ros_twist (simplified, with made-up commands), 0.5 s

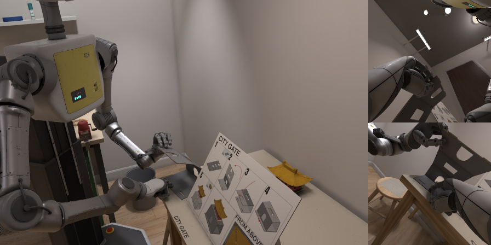R 402 -12 -14, 15 32 -94, 42 84 35, 0, tips 27 85 102, 31 119 131, 5 43 70, -11 40 63. L 374 104 154, 61 -79 5, -10 -14 -99, 0, tips 19 -50 131, 26 -65 134, 7 -61 137, -11 -73 131. Base. Camera 845 -840 722, -33 85 -40, 94 34 -7

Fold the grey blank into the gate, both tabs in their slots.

right_twist: {linear: {x: 0.000, y: 0.001, z: 0.000}, angular: {x: 0.00, y: 0.00, z: 0.00}}
right_gripper: {position: 0.000}
right_thumb: {thumb_x: 0.000, thumb_y: 0.000, thumb_z: 0.000}
right_index: {index_x: 0.000, index_y: 0.000, index_z: 0.000}
right_middle: {middle_x: 0.000, middle_y: 0.000, middle_z: 0.000}
right_ring: {ring_x: 0.000, ring_y: 0.000, ring_z: 0.000}
left_twist: {linear: {x: -0.006, y: -0.007, z: -0.060}, angular: {x: 0.77, y: -0.60, z: -0.01}}
left_gripper: {position: 0.000}
left_thumb: {thumb_x: 0.000, thumb_y: 0.000, thumb_z: 0.000}
left_index: {index_x: 0.000, index_y: 0.000, index_z: 0.000}
left_middle: {middle_x: 0.000, middle_y: 0.000, middle_z: 0.000}
left_ring: {ring_x: 0.000, ring_y: 0.000, ring_z: 0.000}
cmd_vel: {linear: {x: 0.000, y: 0.000}, angular: {z: 0.000}}
